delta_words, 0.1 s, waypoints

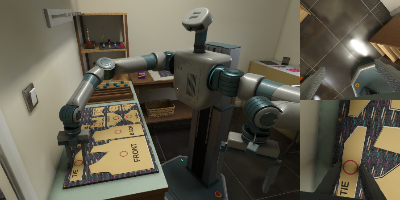R -353 650 673, -5 100 -1, 98 5 21, 49. L 294 507 431, 0 100 0, -92 0 40, 128. Base. Camera 679, 0 44 90, 100 1 0

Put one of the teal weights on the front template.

R up 23 L left 1 away 1 tipaway 0 B499499500
